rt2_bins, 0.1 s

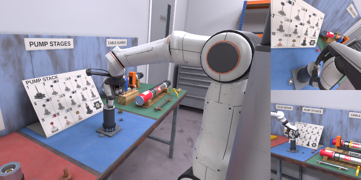R 604 -17 945, 4 0 -100, 90 -42 4, 10, tips 25 44 154, 25 88 157, 9 64 89, -15 61 79, -31 59 72. Camera -103 382 1281, 75 -60 -30, -62 -79 3

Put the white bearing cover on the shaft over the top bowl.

0 128 128 128 128 128 128 234 128 128 128 128 130 128 128 128 128 128 128 128 128 128 128
